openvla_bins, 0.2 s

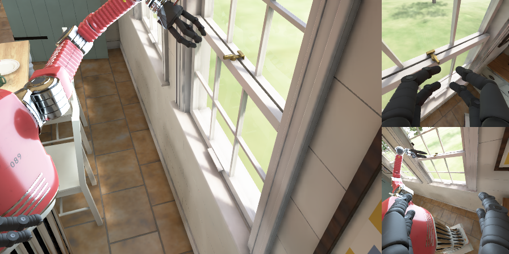R -284 96 500, 45 -9 89, 68 68 -28, 126, tips 18 -74 147, 18 74 147, -18 74 147, -18 -74 147. L 21 -292 1103, 76 61 21, -30 62 -73, 28, tips 18 27 147, 18 -17 147, -18 -17 147, -18 17 147. Camera 2065, 3 -75 -66

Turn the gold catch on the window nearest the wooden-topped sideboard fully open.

128 128 128 128 128 128 255 128 128 128 128 128 128 128 128 128 128 128 128 146 127 152 129 125 124 32 128 123 128 128 130 128 128 130 128 128 126 128
